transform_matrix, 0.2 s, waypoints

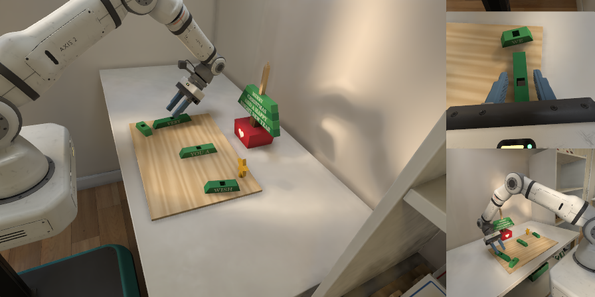R 497 233 60, -70 -9 -71, -13 99 0, 41. Base. Camera 276 -553 529, 39 69 -61, 90 -43 9
matrix: -0.702 -0.127 -0.701 0.497 -0.091 0.992 -0.088 0.233 0.707 0.002 -0.708 0.060; gripper: 0.041
base: 0.000 0.000 0.000

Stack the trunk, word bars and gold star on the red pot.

matrix: -0.702 -0.127 -0.701 0.497 -0.092 0.992 -0.088 0.233 0.706 0.003 -0.708 0.041
